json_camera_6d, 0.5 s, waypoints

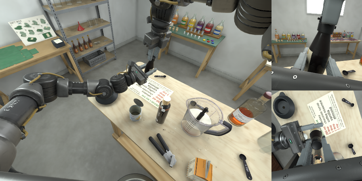R 83 -165 571, -8 56 83, 81 -45 38, 26. L 87 -128 649, 81 -45 38, 58 72 -38, 40. Base. Head 5 49. Camera 692, 0 -66 -75
{"right": {"position": [0.083, -0.165, 0.571], "rotation": [-0.586, -0.696, 0.416, 0.807, -0.451, 0.381], "gripper": 0.026}, "left": {"position": [0.087, -0.128, 0.649], "rotation": [0.102, -0.528, -0.843, 0.583, 0.718, -0.380], "gripper": 0.040}, "base": [0.000, 0.000, 0.000], "head": [0.086, 0.849]}

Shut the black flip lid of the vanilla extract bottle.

{"right": {"position": [0.085, -0.170, 0.562], "rotation": [-0.582, -0.716, 0.385, 0.808, -0.456, 0.374], "gripper": 0.018}, "left": {"position": [0.092, -0.135, 0.640], "rotation": [0.100, -0.521, -0.848, 0.588, 0.718, -0.372], "gripper": 0.033}, "base": [0.000, 0.000, 0.000], "head": [0.086, 0.844]}
